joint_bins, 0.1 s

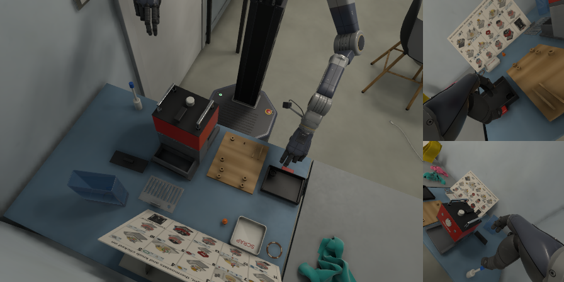R joints 69 46 -46 120 59 -89 -2, 460 -272 421, 24 9 -97, 91 33 26, 70, tips 15 4 124, 24 89 125, 7 89 125, -10 40 66, -21 39 59. L joints 66 37 -81 70 39 -33 -2, 575 314 98, 16 -2 -99, -98 10 -16, 33, tips 15 -23 125, 23 -71 125, 6 -71 125, -10 -40 66, -22 -39 59. Torso joints 728. Base. Camera 1129 193 1068, -45 -16 -88, -39 92 4

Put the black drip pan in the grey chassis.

128 128 128 128 128 128 128 187 128 128 128 128 128 128 128 128 128 128 128 128 128 128 128 122 126 134 117 121 136 134 86 128 128 128 128 128 128 128 128 128 128 128 128 128 128 128 128 128 128 128
